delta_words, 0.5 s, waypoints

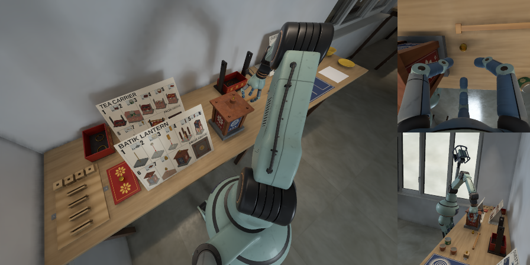R 311 591 645, -11 99 2, 99 11 -1, 47, tips 0 -31 147, 27 16 147, -27 16 147. Base. Head -32 57. Camera 1550, 0 84 54, 100 0 0

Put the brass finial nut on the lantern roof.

R left 20 down 141 away 2 cw 1 open 1i500500500m499500500 B500500500 E500500
